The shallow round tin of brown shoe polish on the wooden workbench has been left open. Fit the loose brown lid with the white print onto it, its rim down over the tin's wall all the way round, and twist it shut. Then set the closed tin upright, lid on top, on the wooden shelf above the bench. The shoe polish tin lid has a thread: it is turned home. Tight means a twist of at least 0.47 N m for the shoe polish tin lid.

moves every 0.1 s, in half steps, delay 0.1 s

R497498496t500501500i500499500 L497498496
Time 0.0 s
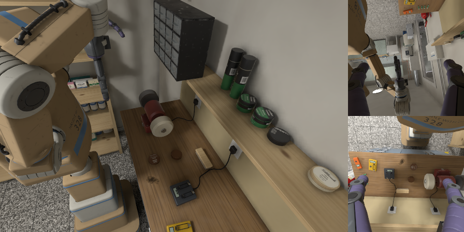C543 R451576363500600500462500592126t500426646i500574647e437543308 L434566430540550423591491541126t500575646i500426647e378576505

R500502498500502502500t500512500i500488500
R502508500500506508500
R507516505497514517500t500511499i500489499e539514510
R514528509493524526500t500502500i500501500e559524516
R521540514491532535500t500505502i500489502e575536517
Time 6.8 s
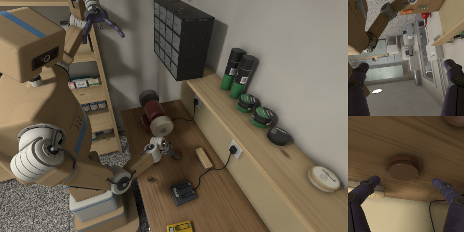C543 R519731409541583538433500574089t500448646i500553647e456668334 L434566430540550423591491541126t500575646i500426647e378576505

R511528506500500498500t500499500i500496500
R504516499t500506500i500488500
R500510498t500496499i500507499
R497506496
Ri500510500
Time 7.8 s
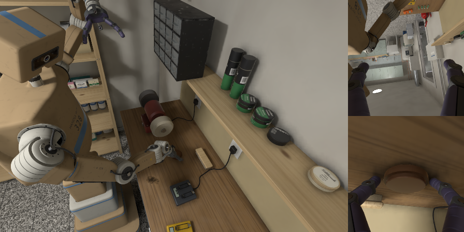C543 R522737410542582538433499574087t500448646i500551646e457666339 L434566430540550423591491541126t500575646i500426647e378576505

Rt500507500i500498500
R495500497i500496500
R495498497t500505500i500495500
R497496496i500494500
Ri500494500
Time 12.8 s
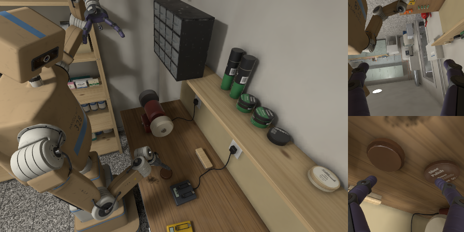C543 R496726387534589532414515549101t500441646i500559647e443679315 L434566430540550423591491541126t500575646i500426647e378576505

R460488541475446499500
R460488541476446501500
R463490538476450501500e504482579
R471492528482462500500e495488562
R481494516490476500500e492494540
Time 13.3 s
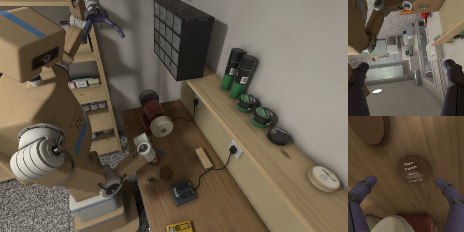C543 R486725398521594525402522501101t500441646i500559647e443676333 L434566430540550423591491541126t500575646i500426647e378576505

R489494506494488499500e494496522
R496496501498498500500
hold
hold
R502502498496500503500t500504500i500495500
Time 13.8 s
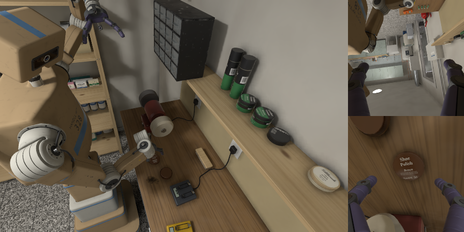C543 R485724399520595524402521496101t500441646i500559647e442676336 L434566430540550423591491541126t500575646i500426647e378576505

R502508500489500508500
R503516504482500514500
R505522505477500519500t500502500i500497500
R505528505476500521500t500502500
R504530501479500519500t500501500i500499500
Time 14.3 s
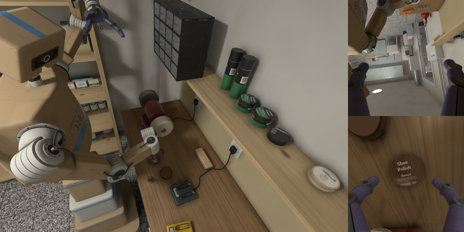C543 R486731400505600507400506493091t500446646i500553647e451667345 L434566430540550423591491541126t500575646i500426647e378576505

R502526498488500511500t500503500i500493500
R501522496495502503500t500501500i500499500
R499516496t500504500i500493500
R499510496t500500501i500502500
R499504496t500499500
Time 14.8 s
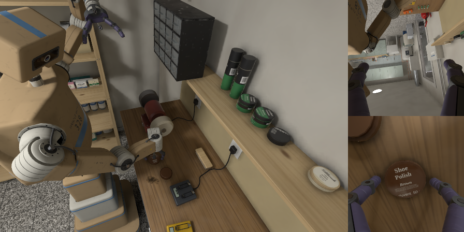C543 R486737400500600500400500494083t500449646i500548647e455662349 L434566430540550423591490541126t500575646i500426647e378576505

R497500496i500504500
R497498496
R497498496
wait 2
R497500496
hold
R497500496
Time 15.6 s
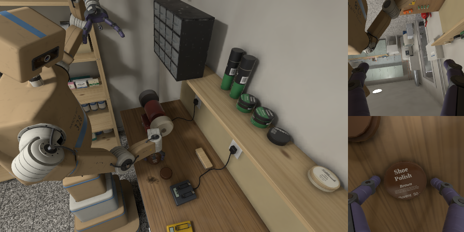C543 R486738400500600500400500494088t500447646i500552646e455662348 L434566430540550423591491541126t500575646i500426647e378576505

hold
Ri500501500
hold
Rt500507500i500495500
R500500498t500506500
R500500500i500494500
Ri500494500
Ri500494500
Rt500502500i500494500
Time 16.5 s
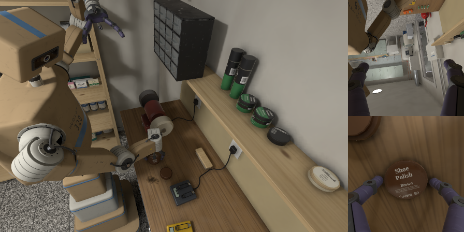C543 R487738401500600500400500494079t500452646i500548646e455661349 L434566430540550423591491541126t500575646i500426647e378576505

Rt500497500i500494500
Ri500494501
Ri500494501
Rt500501500i500497501
Rt500509500i500489500
Rt500515499i500479498
Rt500517499i500473497
Rt500516499
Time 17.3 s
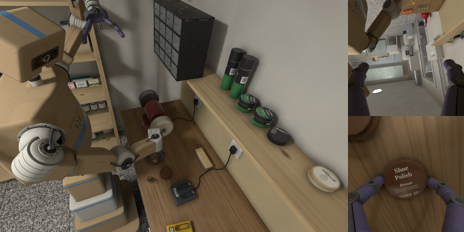C543 R486738401500600500400500494071t500455646i500542646e455661349 L434566430540550423591491541126t500575646i500426647e378576505

Rt500517499i500473496
Rt500517498
R499498494
R501490494
R504478491
R513462485e504498499
R526456476e510492498
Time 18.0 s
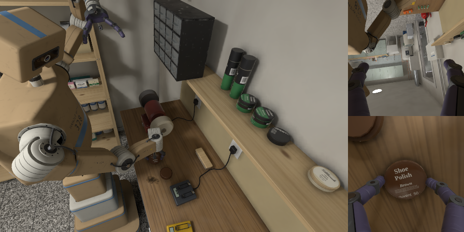C543 R488735400500600500400500494070t500455646i500542646e455662348 L434566430540550423591491541126t500575646i500426647e378576505

R542462467e523484493
R553474458
R556482456
R553486458
R539488470
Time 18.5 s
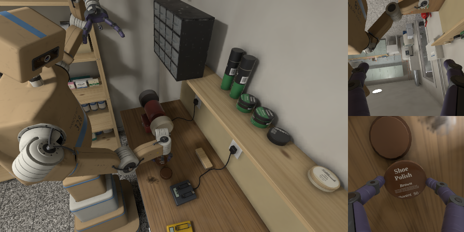C543 R501728391500600501400500494070t500455646i500542646e463657344 L434566430540550423591491541126t500575646i500426647e378576505

R522490479
R510492488
hold
hold
hold
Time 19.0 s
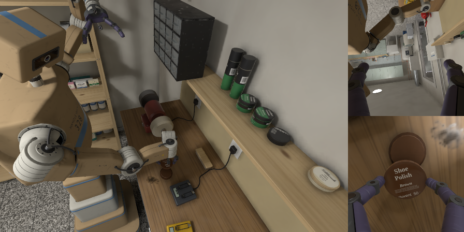C543 R506726387500600500400500494070t500455646i500542646e465655343 L434566430540550423591491541126t500575646i500426647e378576505

hold
hold
R495498497
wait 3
R498498488
R497500478
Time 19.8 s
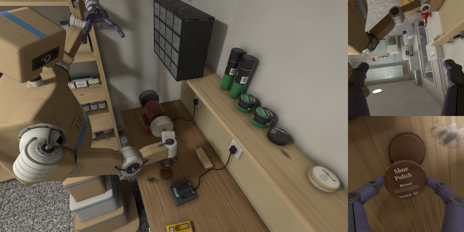C543 R506727387500600500400500494070t500455646i500542646e465656343 L434566430540550423591491541126t500575646i500426647e378576505

R497504466
R498508460
R498514460
R497516466
R497514476498498500500
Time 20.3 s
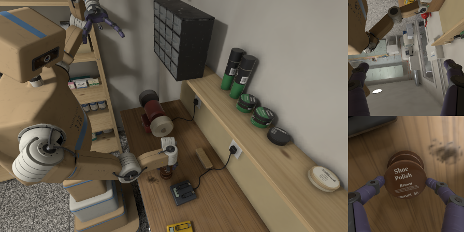C543 R506730378500600500400500494070t500455646i500542646e464660337 L434566430540550423591491541126t500575646i500426647e378576505

R497510486
R498510492500500500500
R497510496
R497504496
R497502496
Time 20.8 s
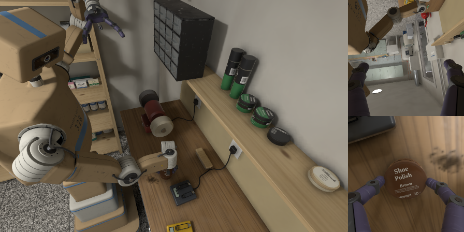C543 R506733376500600500400500493070t500456646i500542646e464660335 L434566430540550423591491541126t500575646i500426647e378576505

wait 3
Rt500525496i500463491
Rt500528494i500459488
R497502496t500529494i500458487
R495504497500502500500
R495504497500514500500
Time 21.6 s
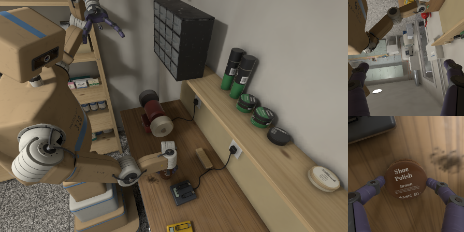C543 R506734376500600500400500493069t500457646i500542646e464660335 L434566430540550423591491541126t500575646i500426647e378576505

R496506499500530500500
R496506499500558500500
R496504499500586500500e474524503
R495506497500596500500
R495506497500598500500
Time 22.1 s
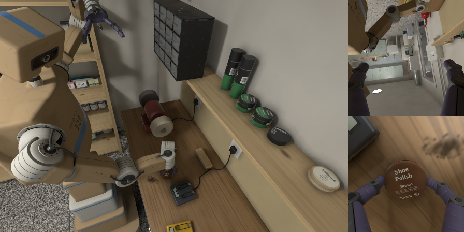C543 R506734377500600500410500543069t500457646i500542646e459665336 L434566430540550423591491541126t500575646i500426647e378576505

R497506496500598500500
R497506496500600500500
R497506496500600500500
R497506495498598500500
R495506495498596500500
